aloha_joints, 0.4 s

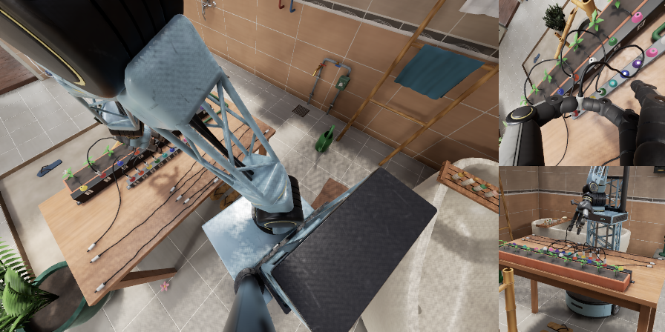R joints -52 21 -29 125 -124 -2 -80, 671 279 225, 57 15 -81, -45 -77 -46, 5, tips 0 -18 157, 30 94 176, 0 10 160, -30 95 176. Torso joints 495. Base. Camera -8 164 829, 39 -30 -87, -61 -79 0
[-0.914, 0.368, -0.500, 2.176, -2.165, -0.038, -1.403, 0.03, 0.000, -0.018, 0.157, 0.030, 0.094, 0.176, 0.000, 0.010, 0.160, -0.030, 0.095, 0.176, 0.495, 0.000, 0.000, 0.000]

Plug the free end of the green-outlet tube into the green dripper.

[-0.809, 0.485, -0.383, 2.184, -2.294, 0.456, -1.380, 0.00, 0.000, 0.004, 0.142, 0.030, 0.095, 0.176, 0.000, -0.024, 0.131, -0.030, 0.095, 0.176, 0.496, 0.000, 0.000, 0.000]
